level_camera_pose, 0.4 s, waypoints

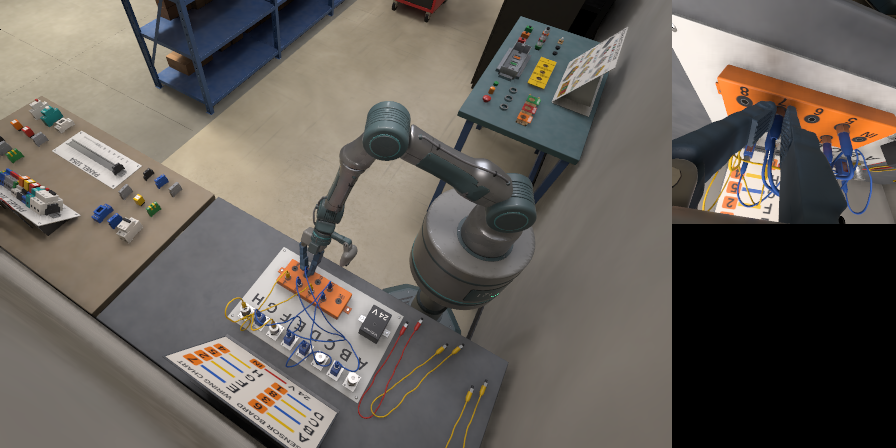R -27 1197 588, -25 87 -43, 85 -1 -52, 12. Base. Camera 1254, 4 84 55, 100 -5 0
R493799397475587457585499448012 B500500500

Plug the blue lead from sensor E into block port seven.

R493799397475587457585498448022
